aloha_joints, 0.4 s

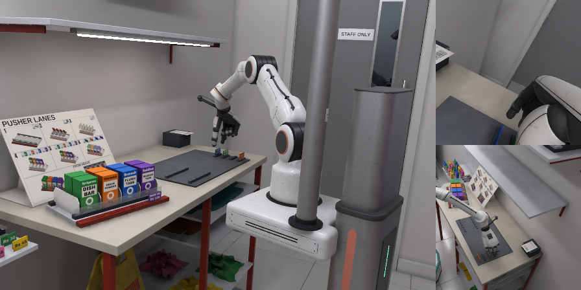R joints 31 50 63 -44 45 60, 742 -473 83, 18 5 -98, 19 -98 -2, 40, tips 22 24 176, 21 109 178, 9 62 105, -14 57 93, -30 55 84. Torso joints 541. Base. Camera -496 1087 513, 61 -76 -22, -77 -63 5
[0.545, 0.877, 1.102, -0.775, 0.788, 1.055, 0.29, 0.022, 0.024, 0.176, 0.021, 0.109, 0.178, 0.009, 0.062, 0.105, -0.014, 0.057, 0.093, -0.030, 0.055, 0.084, 0.541, 0.000, 0.000, 0.000]

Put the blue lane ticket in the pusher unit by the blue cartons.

[0.544, 0.884, 1.106, -0.795, 0.769, 1.091, 0.30, 0.021, 0.024, 0.176, 0.021, 0.109, 0.178, 0.009, 0.062, 0.105, -0.014, 0.057, 0.093, -0.030, 0.056, 0.084, 0.541, 0.000, 0.000, 0.000]
